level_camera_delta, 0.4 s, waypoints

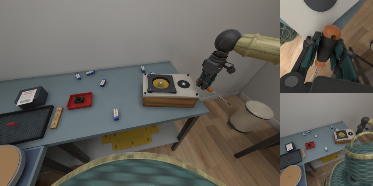R 358 409 466, 0 100 -1, 87 1 49, 32. Base. Head 3 46. Camera 569, 0 72 70, 100 0 0

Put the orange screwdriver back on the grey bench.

R499498501500404501468 B500500499
